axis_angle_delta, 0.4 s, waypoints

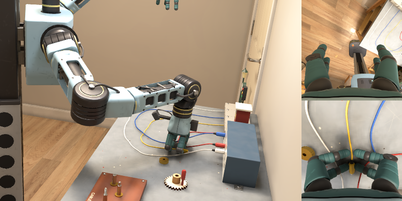R 413 -415 -7, -2 2 -100, 53 85 0, 5, tips 19 -10 109, 19 11 109, -19 13 109, -19 -13 109. L 529 153 376, 0 0 -100, 0 -100 0, 112, tips 19 66 131, 19 -66 131, -19 -66 131, -19 66 131. Base. Camera -19 -1430 582, 29 89 -36, 96 -28 9

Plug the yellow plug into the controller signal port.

right position: -0.1 0.0 -0.2; rotation: 0.43 0.90 0.00 0.4; gripper: 0.0; thumb: 0.0 0.9 0.0; index: 0.0 -0.9 0.0; middle: 0.0 0.1 0.1; ring: 0.0 -0.1 0.1
left position: 0.0 0.0 0.0
base: 0.0 0.0 0.0
